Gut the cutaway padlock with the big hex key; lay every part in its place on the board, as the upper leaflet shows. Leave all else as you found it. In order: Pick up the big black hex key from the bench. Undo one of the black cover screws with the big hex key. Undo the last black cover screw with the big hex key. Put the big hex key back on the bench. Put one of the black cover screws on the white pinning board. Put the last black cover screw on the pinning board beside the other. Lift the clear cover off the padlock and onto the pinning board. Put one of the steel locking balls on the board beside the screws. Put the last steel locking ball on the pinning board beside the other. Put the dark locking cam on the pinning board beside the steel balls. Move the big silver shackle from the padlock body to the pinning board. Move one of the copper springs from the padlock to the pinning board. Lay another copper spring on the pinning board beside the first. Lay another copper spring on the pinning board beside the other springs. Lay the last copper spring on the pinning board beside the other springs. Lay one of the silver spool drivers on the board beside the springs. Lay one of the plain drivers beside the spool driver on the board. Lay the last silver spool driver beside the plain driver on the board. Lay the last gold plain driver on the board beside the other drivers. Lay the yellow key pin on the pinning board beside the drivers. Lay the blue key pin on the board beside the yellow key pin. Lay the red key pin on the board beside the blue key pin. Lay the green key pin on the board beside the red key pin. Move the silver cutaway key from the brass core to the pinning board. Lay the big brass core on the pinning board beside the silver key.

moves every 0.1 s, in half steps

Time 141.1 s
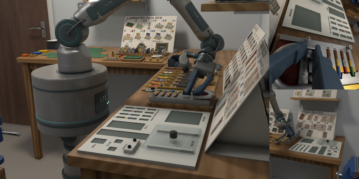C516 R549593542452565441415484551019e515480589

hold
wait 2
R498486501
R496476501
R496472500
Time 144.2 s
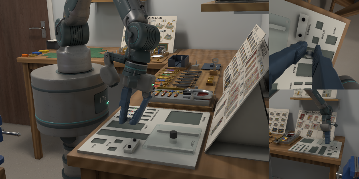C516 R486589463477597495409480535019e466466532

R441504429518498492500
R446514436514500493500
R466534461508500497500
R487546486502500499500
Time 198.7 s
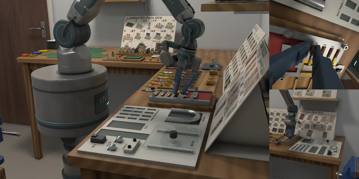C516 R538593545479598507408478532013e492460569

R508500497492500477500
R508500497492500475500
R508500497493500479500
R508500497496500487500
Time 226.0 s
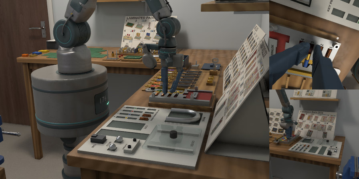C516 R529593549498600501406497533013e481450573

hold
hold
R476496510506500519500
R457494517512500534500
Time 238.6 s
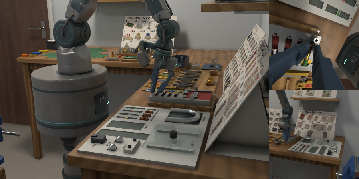C516 R516594554478597508408477532013e482451573

R499514498
R502508499
R506502498
R509502497
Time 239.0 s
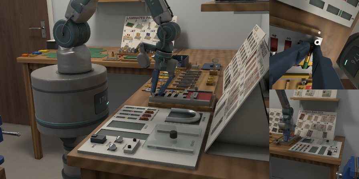C516 R516595553478597508408476532013e484452572

hold
hold
hold
R503498501
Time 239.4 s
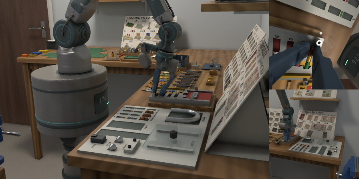C516 R517595553478597508408476532013e484453572

R503496501
R503494501
R502490499
R504490499
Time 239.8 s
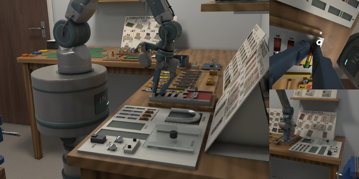C516 R517594553478597508408476532013e484453572

R504490499
R506492500
R508494499
R509496497499500496500
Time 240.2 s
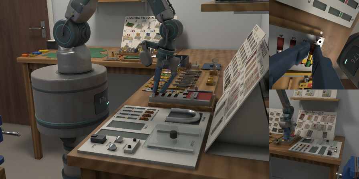C516 R518593553478597508408476532013e483452572

R509498497498500494500
R511500496495500485500
R511502496492500477500
R508502497490500476500
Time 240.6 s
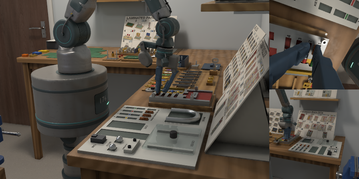C516 R521592552489599504406489533013e480450573

R506502498490500478500
R506502498496500487500
R504502499
hold
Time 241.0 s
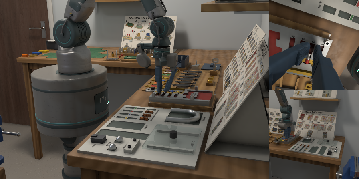C516 R523592551497600501406497533013e478448575

hold
hold
R496498501499500498523
R499492503500502500500
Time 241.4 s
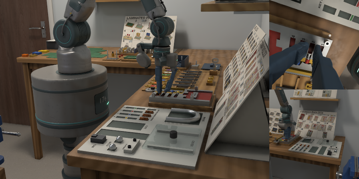C516 R523592551498600501406497533024e477448575

R497482505501514504500
R498474507503530508500
R499482509505558507500
R500494509505582506500
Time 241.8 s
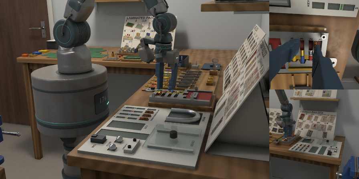C516 R523589552494600505422492562036e476447575

R499502510507592507500
R501502510508596506500
R500504510508596503500
R501502512508594502500
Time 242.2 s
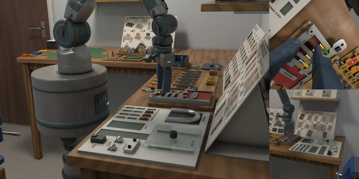C516 R523590554497599514483486597036e477448573

R503502511510594501500
R503502508508588499500
R501502506504554498500
R499498502502518500500
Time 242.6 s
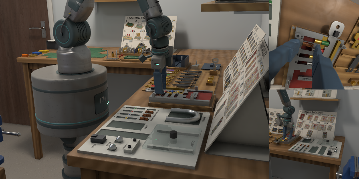C516 R524591556506598518533481593036e475447572

hold
hold
hold
hold
R499510503499500498500
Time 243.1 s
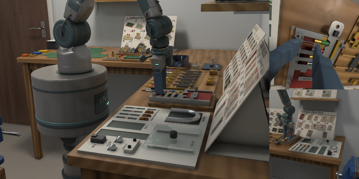C516 R524591556505598519533481593036e475448571

R497522505
R497518505
hold
R497500503
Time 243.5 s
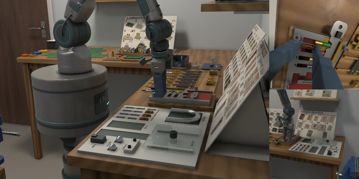C516 R524594556506598518532481593035e477449571

hold
R496498501500500500486
hold
hold
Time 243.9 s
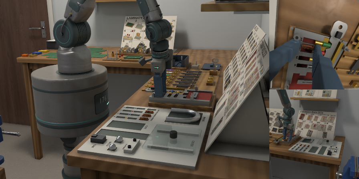C516 R524594556506598518532481593034e477449570

hold
hold
hold
R501498502500500500494
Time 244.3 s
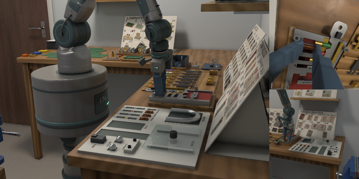C516 R524594556506598518532481593027e477449570

hold
hold
hold
R496480501
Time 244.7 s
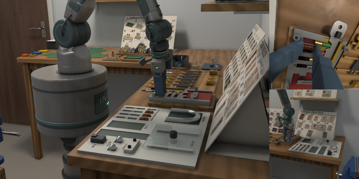C516 R524594556506598518532481593027e477449570

R496466501
R496472501
hold
R501498502
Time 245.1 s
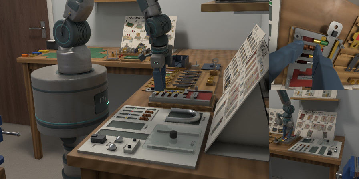C516 R524589556506598518532481593027e474447572

hold
R497496499500496500500
R490484489500478500500
R484476476500456500500
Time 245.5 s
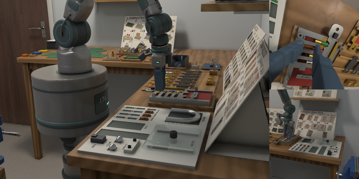C516 R523588554504598519521481596027e473447572

R476486463498434500500
R470500452496416501500
R468506448496408500500
R466506448496408499500
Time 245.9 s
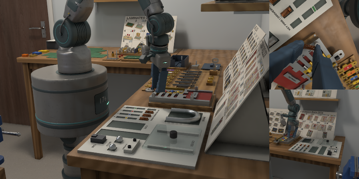C516 R517588544493598516460482590027e473448568

R467508448494408498500
R468508450497408498500
R473510454496412499500
R478518461496422498500
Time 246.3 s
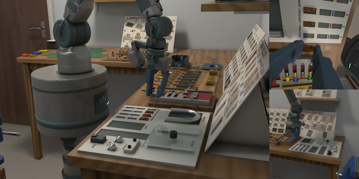C516 R511590533487599508412485545027e474450564

R484538474497452499500
R490550487
R496534495
R498510501
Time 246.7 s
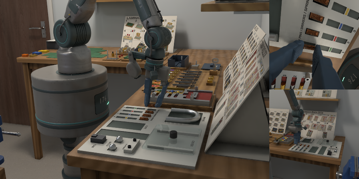C516 R509599530486599505407485533026e478454560

hold
hold
R499508503
R499518503500498500500
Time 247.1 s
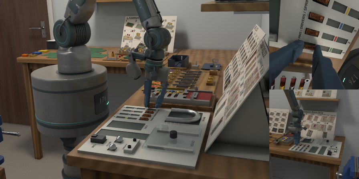C516 R509600530486599505407485533027e478454559

R499512503
hold
R497498503
hold
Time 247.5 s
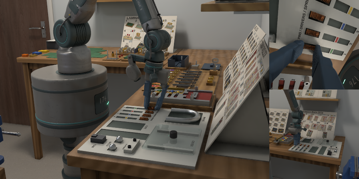C516 R509601530486599505407485532027e479455558

R499498503498500501515
R499496503498500501505
hold
R501498502
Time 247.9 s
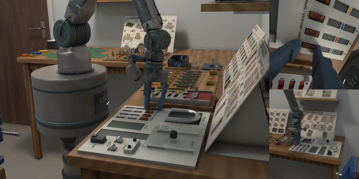C516 R509601530486599504407485532032e479455559

hold
hold
R499496503
R496484501
R496474501
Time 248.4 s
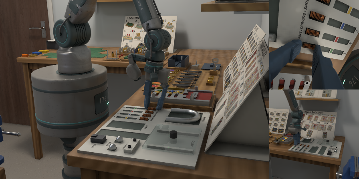C516 R509600530486599504407485532032e479455559

R497480503
hold
hold
hold
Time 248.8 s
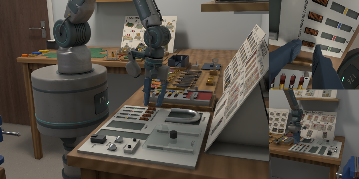C516 R508598530486599504407485532032e477453560

R502462506500500500481
R511434513
R537444534501500502500
R562476553504500505500
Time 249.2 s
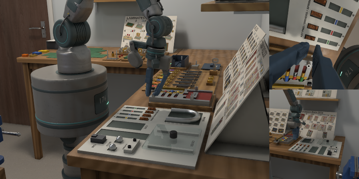C516 R512588533485599504407485532013e474449566

R578492562504500507500
R577496565503500508500
R575496566502500506500
R570502559504502505500
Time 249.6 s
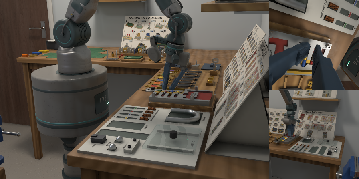C516 R529588547480598506408479532013e485453572

R547520539
R522532520
R504522507502500499500
R499506503
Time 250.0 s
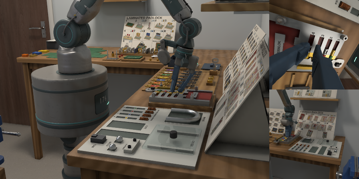C516 R536593552478597508408476532013e492458573

hold
R498498501
hold
hold
R497498499
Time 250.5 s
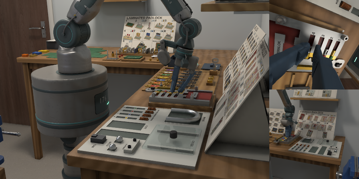C516 R536593552478597508408477532013e492458573

hold
hold
hold
R500506500
R499514498
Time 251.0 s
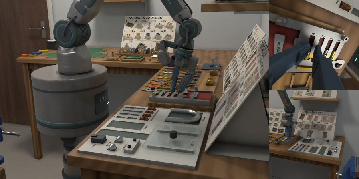C516 R536593552478597508408477532013e492459572

R499514498
R500508500
R504502501
R508502499
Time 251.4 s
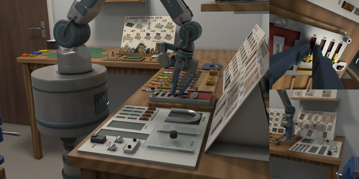C516 R536595552478597508408476532013e493460572

R510502499
hold
hold
R502498499
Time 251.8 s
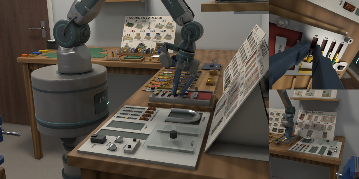C516 R537595551477597508408476532013e494461571

R502496499
R502494499
R504490499
R504490499
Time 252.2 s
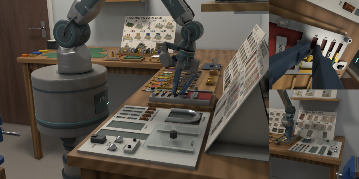C516 R537595551477597508408476532013e494460572

R506490500
R508492499
R509492497
R509496497499500496500
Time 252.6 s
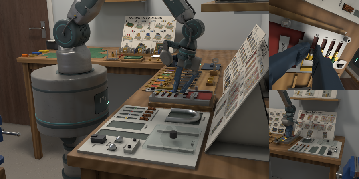C516 R538593551477597508408476532013e493460572

R511498496497500492500
R511500496493500485500
R509502497490500478500
R506504498492500475500
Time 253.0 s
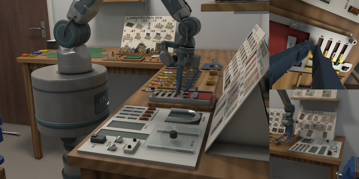C516 R541593550489599503406489533013e490457573

R506502498492500477500
R506502498496500487500
R504502499
hold
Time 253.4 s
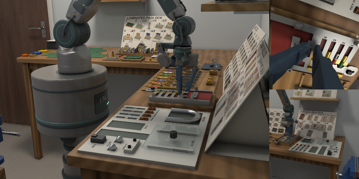C516 R543593549497600501406497533013e488455574

hold
hold
R496502501500500500513
R496498501
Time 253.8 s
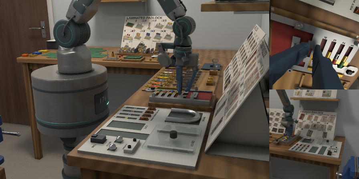C516 R543593549497600501406497533017e488455574

R497494503500506500500
R496488508501536504500
R496484512505570509500
R498490514507592510500
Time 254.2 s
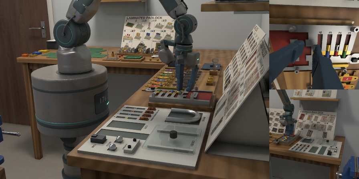C516 R543590551494600505423493564026e487455574

R499496513507604507500
R499500513507608504500
R497498512509610501500
R499498514511610500500
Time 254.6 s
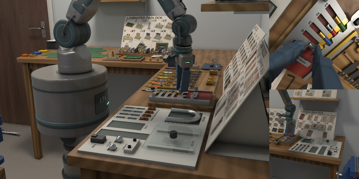C516 R543591554499599514495486599026e487455572

R500498512508602499500
R500498508506562500500
R499498504502520500500
R498498501500502500500
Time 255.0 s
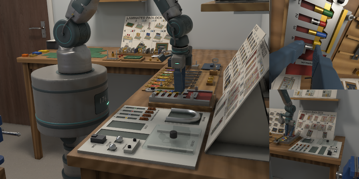C516 R543591555505599516533483593026e485453572

hold
R498500501
R499510503
R497516503
R494512496
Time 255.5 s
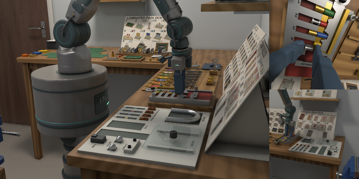C516 R543593555505599516532483593026e486454571

R492502488501500497500
R492498482
R492498482500500500500
R496506489
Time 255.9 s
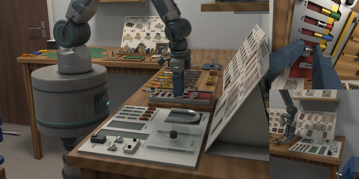C516 R541594552505598517532482593026e485455569

R497512499
R498510501
hold
R499502503
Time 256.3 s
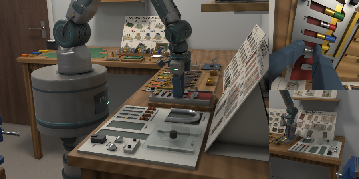C516 R541595551505598517532483593025e486456568

hold
R499502503500500500488
hold
hold
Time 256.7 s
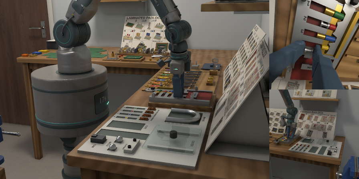C516 R541595551505599516532483593020e486456568

hold
hold
hold
R499502503500500500492
hold
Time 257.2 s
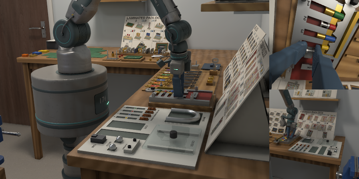C516 R541595551505598517532483593019e486456568

hold
R499484503
R499470503
R497472503
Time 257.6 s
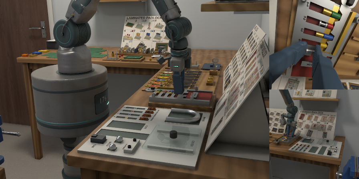C516 R541592551505598516532483593019e485454569

hold
hold
hold
R472490480500478500500
